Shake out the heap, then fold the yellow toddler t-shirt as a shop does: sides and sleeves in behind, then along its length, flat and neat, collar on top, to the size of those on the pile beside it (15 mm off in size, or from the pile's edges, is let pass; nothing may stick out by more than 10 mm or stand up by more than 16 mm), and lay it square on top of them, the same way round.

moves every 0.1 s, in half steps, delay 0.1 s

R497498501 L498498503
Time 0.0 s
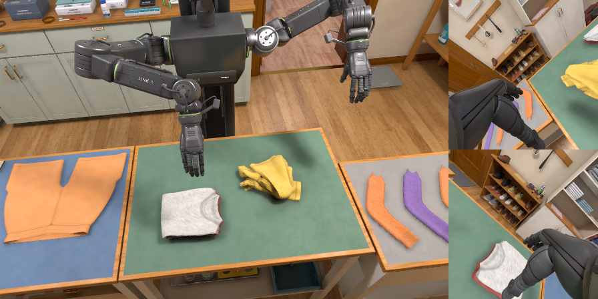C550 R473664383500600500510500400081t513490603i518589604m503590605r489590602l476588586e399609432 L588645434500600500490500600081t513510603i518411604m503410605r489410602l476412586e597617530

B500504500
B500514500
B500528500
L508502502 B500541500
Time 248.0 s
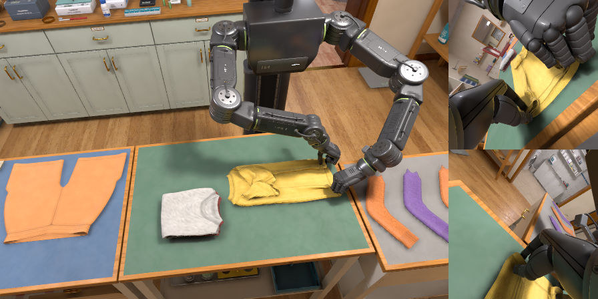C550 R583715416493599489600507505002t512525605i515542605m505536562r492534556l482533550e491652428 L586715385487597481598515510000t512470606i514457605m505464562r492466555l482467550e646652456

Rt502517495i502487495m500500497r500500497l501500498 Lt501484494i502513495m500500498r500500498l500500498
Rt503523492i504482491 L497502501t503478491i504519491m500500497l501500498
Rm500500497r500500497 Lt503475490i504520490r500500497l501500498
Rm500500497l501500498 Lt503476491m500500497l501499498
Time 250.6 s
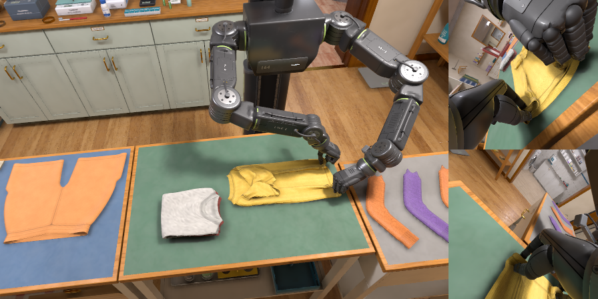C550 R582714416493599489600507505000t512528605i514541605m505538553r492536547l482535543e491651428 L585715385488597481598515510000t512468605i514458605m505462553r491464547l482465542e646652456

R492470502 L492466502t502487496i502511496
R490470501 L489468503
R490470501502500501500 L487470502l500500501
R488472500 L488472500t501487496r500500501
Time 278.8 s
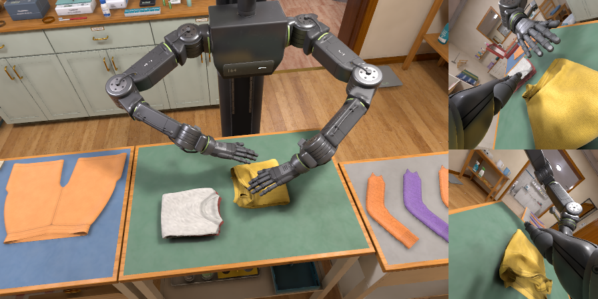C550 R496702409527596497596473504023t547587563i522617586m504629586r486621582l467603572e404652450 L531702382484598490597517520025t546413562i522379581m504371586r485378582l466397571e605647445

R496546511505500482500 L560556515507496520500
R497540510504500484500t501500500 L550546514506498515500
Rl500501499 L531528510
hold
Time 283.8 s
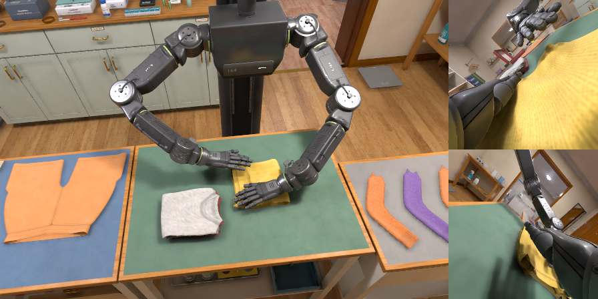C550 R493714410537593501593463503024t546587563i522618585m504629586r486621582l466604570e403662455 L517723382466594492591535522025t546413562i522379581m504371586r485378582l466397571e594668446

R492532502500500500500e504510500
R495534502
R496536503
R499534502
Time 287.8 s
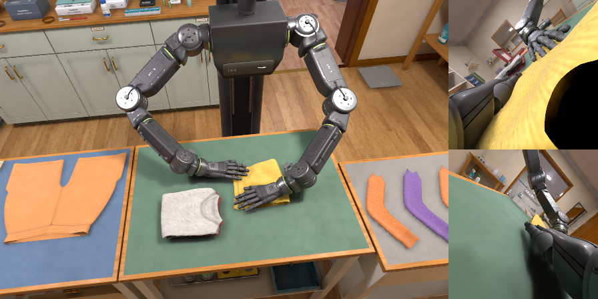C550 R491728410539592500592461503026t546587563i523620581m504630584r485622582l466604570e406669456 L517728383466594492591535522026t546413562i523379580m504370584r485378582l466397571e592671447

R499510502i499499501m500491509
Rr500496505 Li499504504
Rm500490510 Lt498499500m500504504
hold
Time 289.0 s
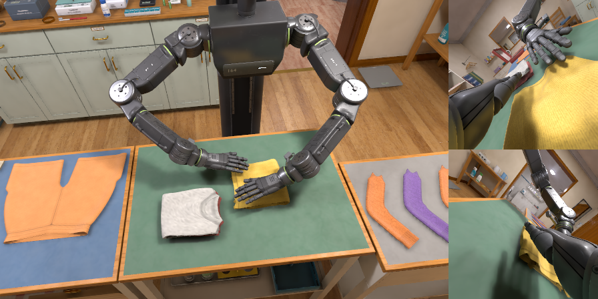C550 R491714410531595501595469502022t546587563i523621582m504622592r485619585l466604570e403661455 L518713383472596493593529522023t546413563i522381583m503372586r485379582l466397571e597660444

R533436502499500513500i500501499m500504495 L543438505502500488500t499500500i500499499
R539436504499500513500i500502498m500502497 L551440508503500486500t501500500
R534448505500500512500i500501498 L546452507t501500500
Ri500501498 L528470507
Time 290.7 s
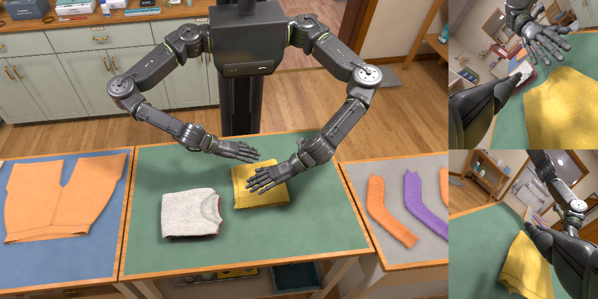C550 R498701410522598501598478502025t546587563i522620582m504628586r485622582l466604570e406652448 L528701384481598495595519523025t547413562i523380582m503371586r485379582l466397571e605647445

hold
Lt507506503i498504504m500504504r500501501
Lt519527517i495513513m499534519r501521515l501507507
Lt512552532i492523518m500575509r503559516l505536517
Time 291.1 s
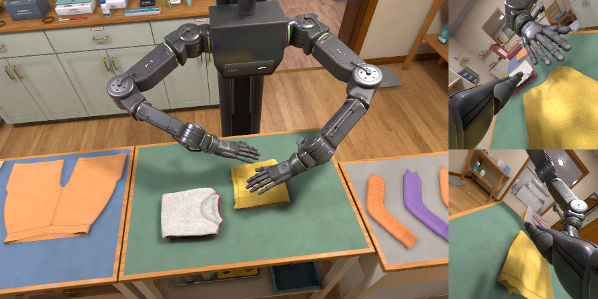C550 R498701410522598501598478502025t546587563i522620582m504628586r485622582l466604570e406652448 L528701384481598495595519523025t551416565i521382584m503375589r485380584l466397572e604647445

Lt484571538i493526517m502580477r506580487l513563501
Lt450571526m502553461r505561459l514558475
Lt458546511m502518472r504526460l504533464
Lt476526498l504508478
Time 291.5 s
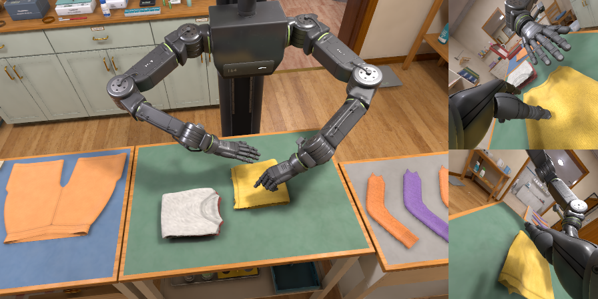C550 R498701410522598501598478502025t546587563i522620582m504628586r485622582l466604570e406652448 L528701384481598495595519523046t532494606i513409603m505462571r491465567l477465566e604647445

Lt488511497m500501495r500500494l503500492
Lm500500495l502500497
Rt509494503i498496504m499494506r500499502
Rt520473517i495487512m499461520r501484512l501492507
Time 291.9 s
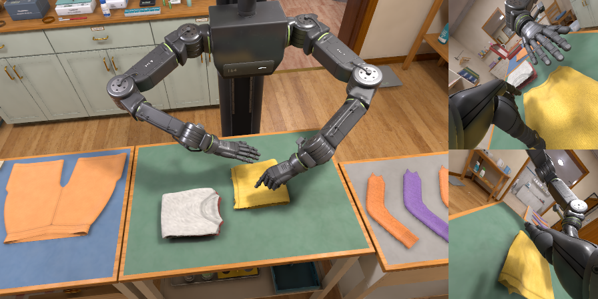C550 R498701410522598501598478502025t547587563i522620582m504628586r485622582l466604570e406652448 L528701384481598495595519523061t513511603i513410604m505463563r492466556l482467551e604647445

Rt512448532i492478517m500423506r503440517l505463517
Rt483428538i493477516m502421473r506418488l513436500
Rt450428525i495481510m502452458r506436459l514442475
Ri498489505l504468466
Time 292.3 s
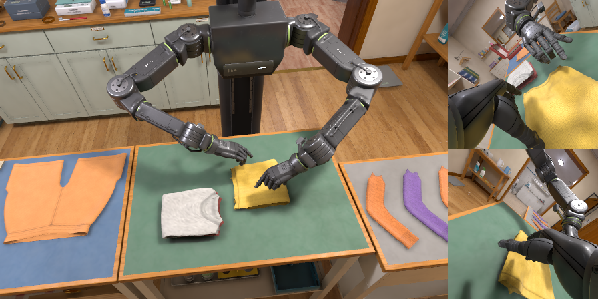C550 R498701410522598501598478502031t553526600i514597600m504543582r490546587l477551582e406652448 L528701384481598495595519523061t513511603i513410604m505463562r492466556l482468551e604647445

Rt472475499r501496480l505491478
Rm500499497r500500494l503499494
Rt496496499l502500496
R510498503499500502500t498507501i500490502 L503498502498502499500t500492501i499504501
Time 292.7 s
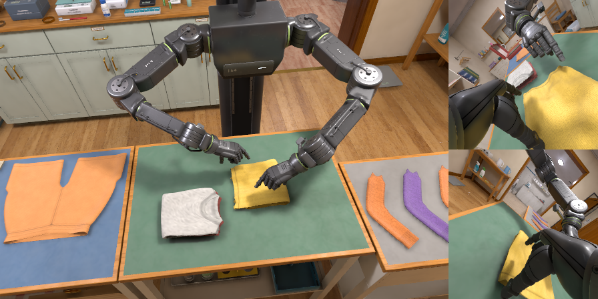C550 R498701410522598501598478502060t514490604i513589604m505537563r492534556l481532553e406652448 L528701384481598495595519523061t513511603i513410604m505463562r492466556l482468551e604647445

R537498503496500507500t499511501i500485502 L513498501493502496500t500486502i499509502
R569498504491498511500t500512501i500484501e548486451 L524498497490502494500t500485501i500511501
R588498503489498515500t500508500i500488500 L531498497486504492500t500488500i500513500
R594496504489498515500t500505499i500489500 L537498495484504491500t500490500i500511500
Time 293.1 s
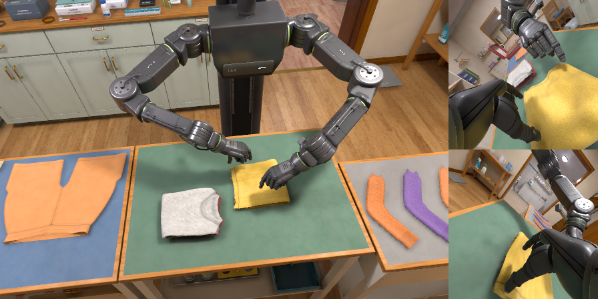C550 R505701411517598499598483503040t513502606i513573605m505536563r492534555l482533550e409651444 L530701383484598492596518521041t513496605i513422605m505463562r492466556l482468551e606646446

R593496506489498515500t500504499i500489500 L534498496484504491500t500488500i500512500
R592496508489498515500t500509500i500495500 L534498496484504491500t500489500i500512500
R591496505488500514500t500510500i500496500 L531498497484504491500t500498500i500503500
R591496505488500514500t500509500e594484454 L533498498484504491500t500503500i500501500e516488509
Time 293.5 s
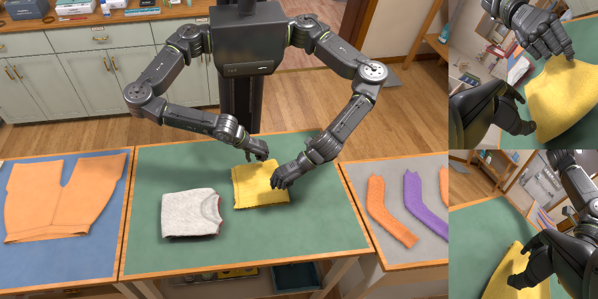C550 R521701411508599493600492505027t513509605i513562605m505536563r492534555l482533550e423649434 L536700382488598483597515517021t513483605i513437605m505463562r492466556l482468551e609645448

R591496505488500514500t500501500e599480459 L533498498484504491500t500498500i500504500
R584496506490498513500t500504499i501492499m500500499 L530500496486502492500t500495499i500506499r500500499l500500499
R554498505i500499500m500501500 L519498499490502494500t500499500i500501500
Rt500505499i500497499 Lt500499500i500501500
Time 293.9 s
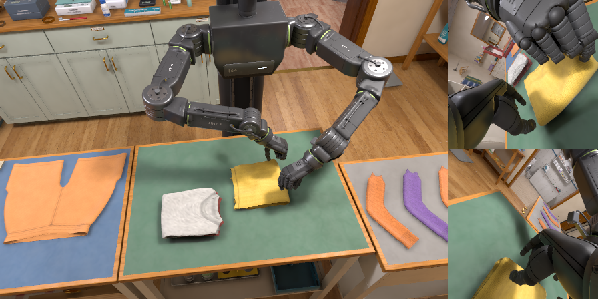C550 R537701411500599487600501506019t513516605i513557605m505536562r492534555l482533550e440645427 L542700380493596474598511514018t513482604i513440605m505464562r492466555l482468550e612643450

Rt499502500i499503500 Lt501493499i501507499m500500499
L497498501501500498500t500499500i500501500m500500501
Lt499500500m500500501r500500501
R499498502m500499500 Lt499502500
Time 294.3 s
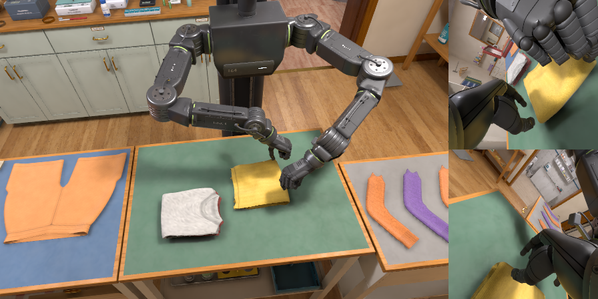C550 R538701412499599486600502506017t512518604i513559605m505537563r492534555l482533550e443645426 L543700380494596473599510514014t513480604i513442605m505464562r492466555l482468550e613643450

Lt500501500
hold
R497498501
L496498503
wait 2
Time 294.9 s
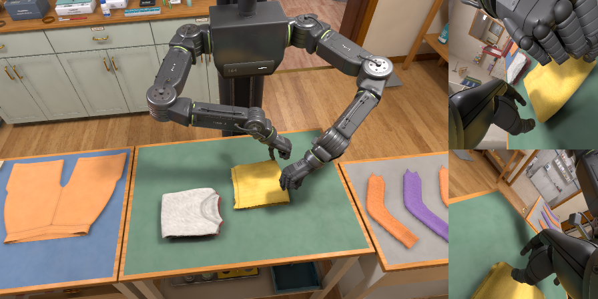C550 R538700411499599486600502506017t512518604i513560605m505536562r492534555l482533550e443645426 L543700380494596473599510514017t513481604i513440605m505464563r492466556l482468550e613643450

hold
R499510502499500502500 L501512503t500499500
R500524500499502506500t501506499i501495499m500500499 L501524503t500494499i500505499m500500499r500500499
R503534499498502508500t500502500i500499500m500501500 L503534502t500499500i500502500m500500499
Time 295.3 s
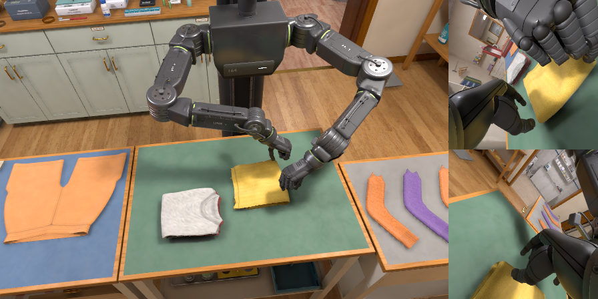C550 R538701411499599486600502506017t512519604i513559605m505536562r492534555l482533550e443645426 L543701380494596473599510514016t513480604i513440605m505464563r492466556l482468550e613643450

R504536500498502508500t500505499i500495499 L502534501t500495499i500505499
R502536501499500506500t500498501i500502501 L501536503t500502501i500499501m500500501
R501534503t500505499i500495499m500500499r500500499 L498534503m500500501r500500501
R498534503499500502500t500498501i500502501m500499500r500500501 L498534503
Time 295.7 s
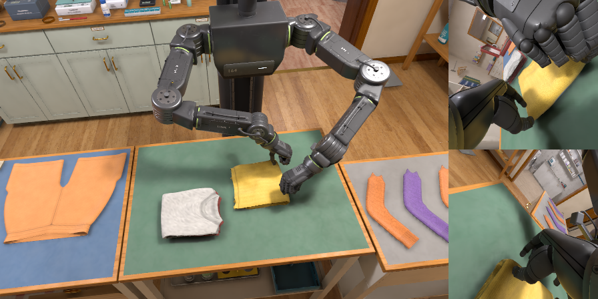C550 R539708411494599486600507505013t513522604i513557605m505537562r492534555l482533550e446648426 L543708380494596473599510513012t513478604i513443605m505464562r492466555l482468550e612647450

R498532503r500500501 L498532503t500501500
R498524503m500500501 L500522504
Rt500498500
hold
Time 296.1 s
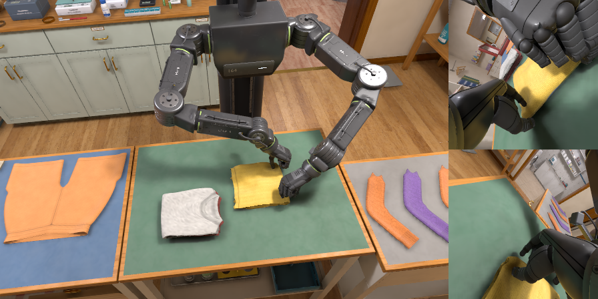C550 R539713411494599485600507505014t513521605i513558606m505536562r492534556l482533550e447651426 L543713381494596473599510513015t513480605i513442606m505464562r492466556l482468550e611651450

L499500502500498500500i499500499
Rt500499500
hold
hold
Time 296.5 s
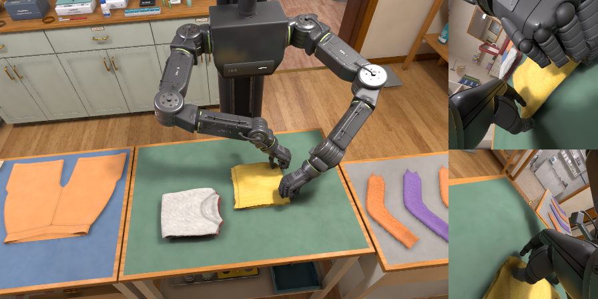C550 R539713411494599485600507505015t512520604i513558606m505536563r492534556l482533550e447651426 L543713381494596473598510514015t513480605i512442605m505464563r492466556l482468550e611651450

R499502502 L499502502
R499506502 L499506502
R499508502 L497510501
L497510501
Li500500501
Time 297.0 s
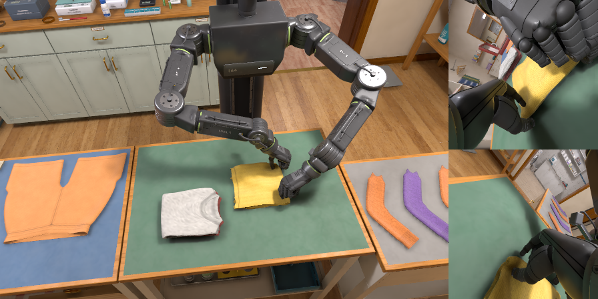C550 R539714411494599485600507505015t512520604i513558606m505536563r492534556l482533550e447651426 L543715381494596473598510514015t513480605i512442605m505464563r492466556l482468550e611651450

L499502502
hold
R497504501t501500500
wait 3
R499504502500502504500 L500504500498502503500i501500500
R500504500500502509500t501499501 L500506500497502505500
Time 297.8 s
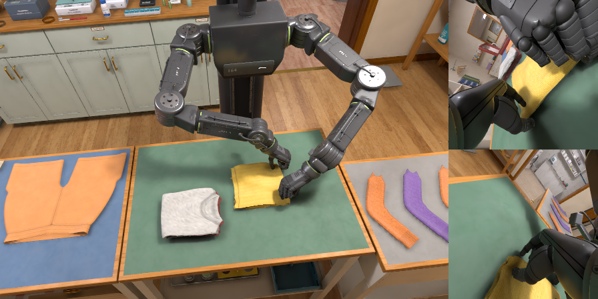C550 R539714411493599485600507505014t512520604i513558606m505536563r492534556l482533550e447652426 L543715381494596473598510514014t513480605i512442606m505464563r492466556l482468550e611652450

R502506501499502513500 L502506501498502508500
R502506501501502514500 L502506501498502508500
R500506500500502512500 Li500499500
R497504501t502499500 L500504500499502502500
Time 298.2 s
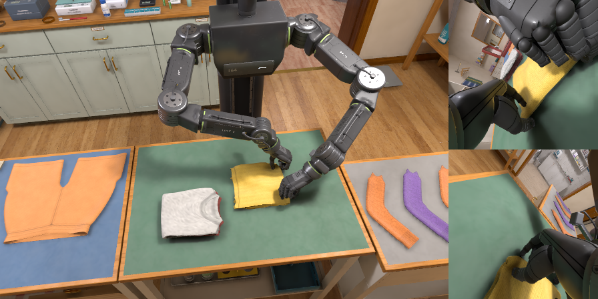C550 R539715411487598485599514504015t512520605i513558606m505536563r492534556l482533550e450650425 L543715380489595472598515513014t513480605i513442605m505464563r492466556l482468550e611654452

hold
hold
Ri499500499
Rt501502500i499496499 Lt500497500i500502500
R496504500t501505500i500494500 L495504502t500495500i500505500
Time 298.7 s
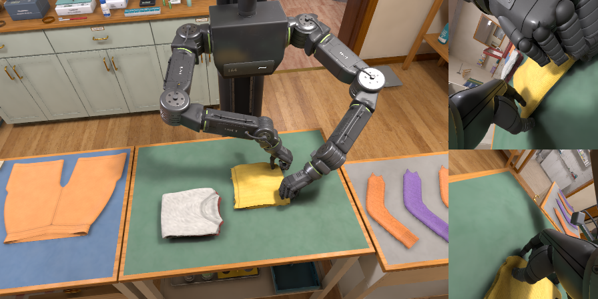C550 R539715411484598485599517503015t512520604i513559606m505537563r492534556l482533550e452650425 L543715380488595471598516512014t513479605i513441605m505464563r492466556l482468550e611655452

R491504500t500505500i500496500 L493504501
R489502499i501495500 L490504501t500495500i500505500
R488502500t501505500i501495500 L493504501t500496500i500505500
R489504499t501504500 L491504500t500495500i501505500
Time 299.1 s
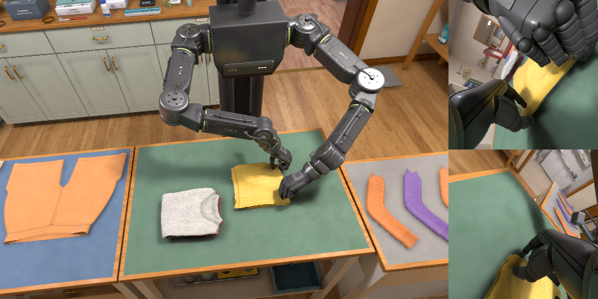C550 R538715411484598485599517503009t512524604i513554605m505537563r492534556l482533550e451650425 L542715380488595471598516512008t513475605i513445605m505464563r492466556l482468550e611655452

R489504499t500504500i500494500 L491504500t500495500i501505500
R491504500t500504500i500494500 L491504500t500494500i501506500
R490504501t500504500i500493499 L493504501t500493499i500506500
R493504501t500504500i501492499 Lt500491499i500506500
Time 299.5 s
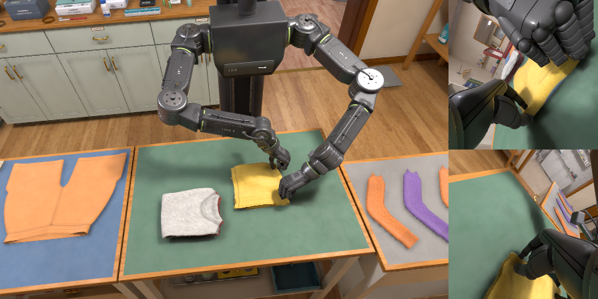C550 R537714411484598485599517503002t512529604i513550606m505537563r492534556l482533550e450650425 L541715380488595471598517512003t512473605i513450606m505464563r492466556l482468550e610655451

Rt500505500i501492498 L495504502t501496499i501507499
R496504500t501505500i501496499 Lt501491498i501507498
Rt501506500 Lt503482494i503515494m500500498r500500498l500499499
Rt501507498i501490497m500500499r500500499 Lt503474490i504522490m500500497l501500498
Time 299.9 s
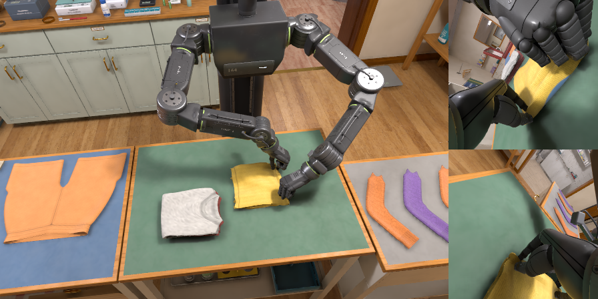C550 R536714411484598485599517503000t512531605i513548606m505537563r492534556l482533550e449650425 L541715380488595471598516512001t511472606i513454606m505464563r492466556l482468550e610655451

R496504500t502515494i503481493m500500497r500500498l500500498 Lt504474489i504523489r500500497l501500498
Rt503522490i505474489r500500497 Lm500500497l501500498
Rt503523490i505474488m500500497l501500498 Lr500500498l501500498
Rm500500497r500500498l501500498 Lm500500497r500500498l500500498
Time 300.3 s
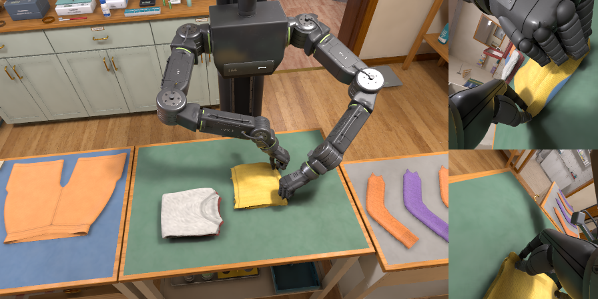C550 R536714411484598485599517503000t512533605i515546606m505537560r492534554l482533548e449650425 L540714380488595471598516512000t511469605i514455606m505464559r492466553l483467547e610655451

Rr500500498 Lr500500498l500500498
Rm500500497r500500498l500500498 Lm500500497r500500498l500500498
Rr500500498l500500498 Lr500500498l500499498
R497504501t503521491i504477489 Lm500500498r500500498
R497502501t502510495i502488495m500500501r500500501l500500501 Lm500499498r500499498
